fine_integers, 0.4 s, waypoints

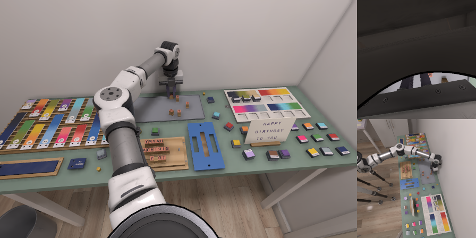R 895 -126 32, 1 0 -100, -10 -100 0, 16. Base. Head -13 48. Camera 247 -17 571, 65 -15 -74, -22 -98 0
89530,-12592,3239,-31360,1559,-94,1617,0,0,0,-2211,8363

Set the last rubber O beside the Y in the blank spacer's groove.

89165,-12410,6941,-31365,1426,-109,915,-23,-13,0,-2212,8359
